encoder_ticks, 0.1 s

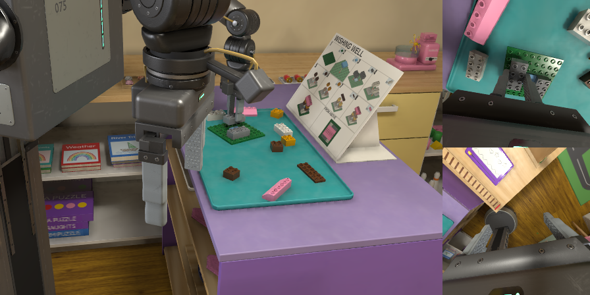R joints 145 45 -133 114 -76 33 150, 451 -367 1150, 0 0 -100, 0 -100 0, 110. L joints 91 90 -119 106 -63 -7 -25, 300 595 829, -1 0 -100, 77 -63 0, 31. Torso joints 752. Base. Camera 610 -820 1437, -21 87 -45, 96 26 5
3694,2560,538,3351,1189,2419,3750,110,3084,3070,695,3253,1327,1965,1763,31,752,0,0,2048

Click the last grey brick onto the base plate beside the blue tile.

3694,2559,539,3351,1189,2419,3750,110,3078,3068,690,3251,1340,1962,1763,22,752,0,0,2048
